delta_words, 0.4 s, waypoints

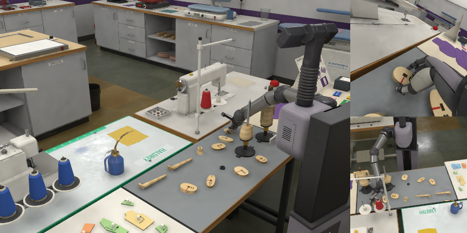R 322 1020 1945, -38 90 19, 45 0 89, 32, tips 13 8 105, 13 69 105, 5 37 62, -8 34 55. Base. Camera 1795, 0 43 90, 100 0 0

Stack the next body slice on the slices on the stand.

R down 2 tipaway 0 close 20t500511499i500487498m500500499r500500499 B500500500
